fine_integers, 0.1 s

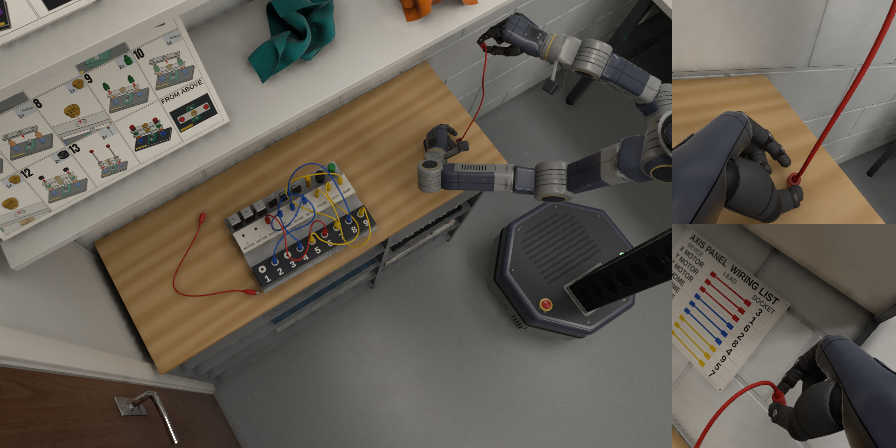R 528 305 363, 57 30 -77, 67 37 64, 1, tips 15 36 124, 16 59 125, 7 45 63, -10 43 56, -22 42 51. L 464 347 35, -9 -74 -67, -99 16 -4, 11, tips 15 -28 125, 16 -66 126, 6 -43 73, -10 -40 66, -22 -40 59. Base. Camera 17 1034 1444, 27 -17 -95, -52 -86 1
52773,30544,36255,13590,22856,8283,116,1489,3598,12401,1567,5932,12499,679,4497,6270,-1014,4255,5611,-2198,4174,5117,46430,34658,3489,15612,-18601,7313,1147,1543,-2791,12473,1557,-6555,12594,637,-4321,7263,-1023,-4042,6605,-2192,-3963,5870,0,0,0

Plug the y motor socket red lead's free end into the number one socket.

52769,30544,36259,13592,22858,8281,0,1633,5139,11881,1851,4419,11961,675,4498,6260,-1051,4206,5589,-2158,4179,5115,46424,34658,3491,15612,-18600,7314,1163,1560,-2711,12477,1543,-6522,12590,633,-4332,7389,-1024,-4046,6641,-2182,-3972,5905,1,-22,0
